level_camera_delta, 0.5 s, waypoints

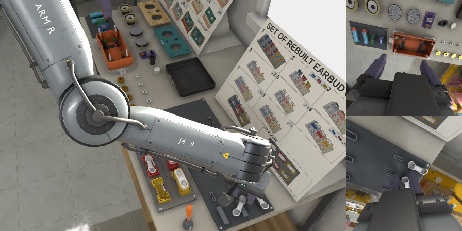R 179 760 398, 11 99 7, 85 -6 -52, 29. L -242 606 1039, 0 100 0, 36 0 -93, 94. Base. Camera 1552, 0 75 66, 100 0 0

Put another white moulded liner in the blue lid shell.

R499493501500502500486 L500500500
